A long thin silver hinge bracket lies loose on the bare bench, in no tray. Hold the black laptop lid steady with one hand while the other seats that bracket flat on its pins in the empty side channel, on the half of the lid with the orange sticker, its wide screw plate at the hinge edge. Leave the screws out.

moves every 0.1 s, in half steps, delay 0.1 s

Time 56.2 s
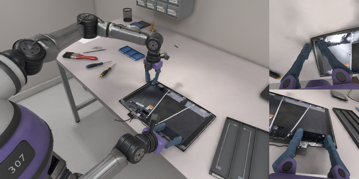C540 R534652360568545558565500424066e437624275 L520654442496600496573500432024e445587463

L504502500
hold
hold
hold
L502502500
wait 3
L502502500
hold
L504502500
hold
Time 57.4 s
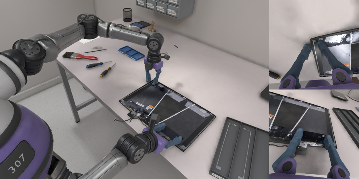C540 R534652360568545558565500424066e437624275 L521654442496600496573500432024e446588463

hold
L502502500
hold
hold
hold
L502502500
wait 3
L502500500
hold
L502500502
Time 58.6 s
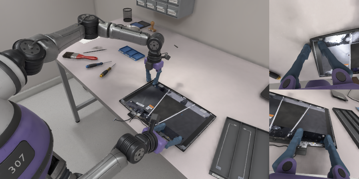C540 R534652360568545558565500424066e437624275 L521654442496600496573500432024e446588463

L502500502
L502498502
hold
L502500502
hold
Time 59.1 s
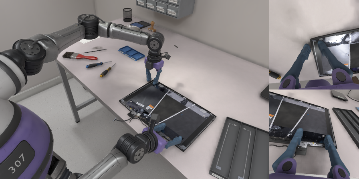C540 R534652360568545558565500424066e437624275 L521654442496600496573500432024e446588463

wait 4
L500500498
hold
hold
hold
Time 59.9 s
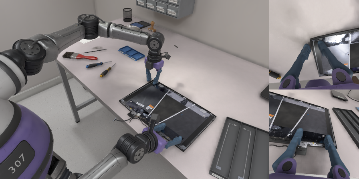C540 R534652360568545558565500424066e437624275 L521653442496600496573500432024e446588463

L499500506
L497498510500502500500
L497500512
L499502510
L499506508
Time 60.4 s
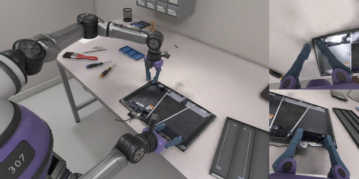C540 R534652360568545558565500424066e437624275 L521653444496600496573500431024e445587463

L500506504
L500504500
L502504498
hold
L504504499
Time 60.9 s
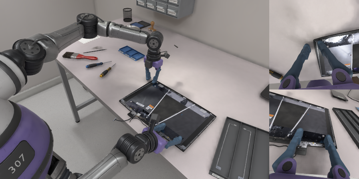C540 R534652360568545558565500424066e437624275 L520653444496600496573500432024e445587463

L504504497
hold
hold
L502504496
hold
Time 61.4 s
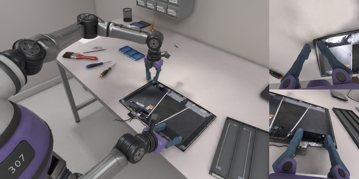C540 R534652360568545558565500424066e437624275 L521653444496600496573500432024e445587463

hold
L500500498
L498496500
L491496505
L487500508
L487504508
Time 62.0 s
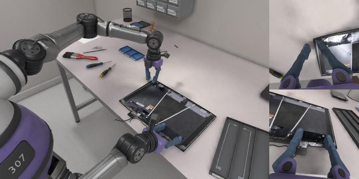C540 R534652360568545558565500424066e437624275 L520653444496600496573500431024e444586464

L489504507
L493504505
L500506502
L502508500
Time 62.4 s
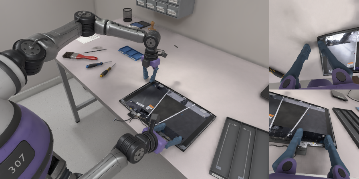C540 R534652360568545558565500424066e437624275 L517653446496600496573500431024e442585465

hold
L500506500
hold
hold
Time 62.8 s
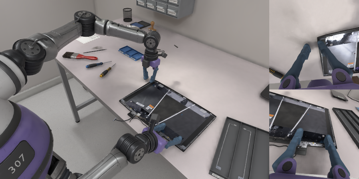C540 R534652360568545558565500424066e437624275 L517653446497600496573500431024e442585465

hold
hold
hold
L502506500
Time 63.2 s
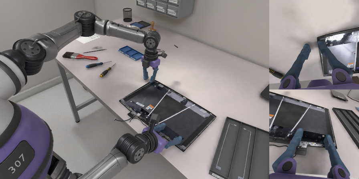C540 R534652360568545558565500424066e437624275 L517654446497600496573500431024e442585465

hold
L502504498
hold
hold
L502504498
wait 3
L502504498
hold
L502500496
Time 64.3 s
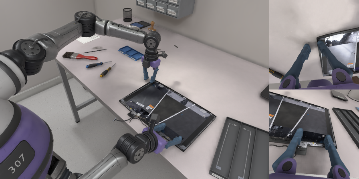C540 R534652360568545558565500424066e437624275 L518654445496600496573500432024e443585464

L503496494
L505498491
L508500487
L508504487
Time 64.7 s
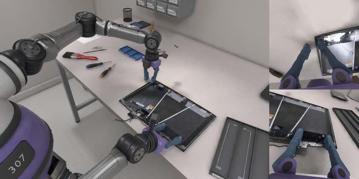C540 R534652360568545558565500424066e437624275 L518653444496600496573500431024e443586464

L505506491
L502506496
L502506500
hold
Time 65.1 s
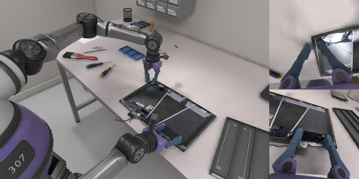C540 R534652360568545558565500424066e437624275 L519654442496600496573500431024e444587464

L504502502
hold
L504502502
L504502502
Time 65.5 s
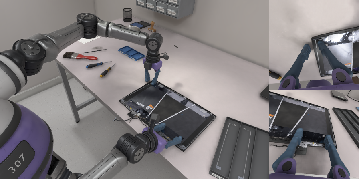C540 R534652360568545558565500424066e437624275 L519654442496600496573500431024e445587463

L504502502
hold
L504502500
hold
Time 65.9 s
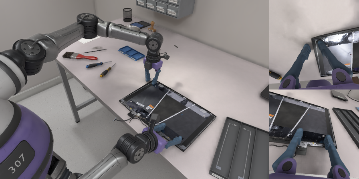C540 R534652360568545558565500424066e437624275 L520654443496600496573500431024e445587463

hold
L502502502
hold
hold
L502502500
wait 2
